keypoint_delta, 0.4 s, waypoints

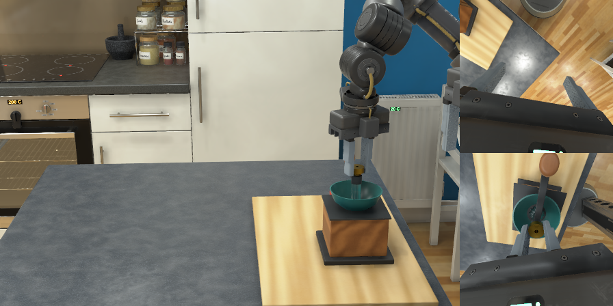R 246 519 1347, 0 100 0, 92 0 40, 26. L 357 364 993, 0 100 0, 43 0 -90, 110. Camera 1623, -1 34 94, 100 2 0

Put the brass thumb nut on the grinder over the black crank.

R500501501525501527475500469 L500500500
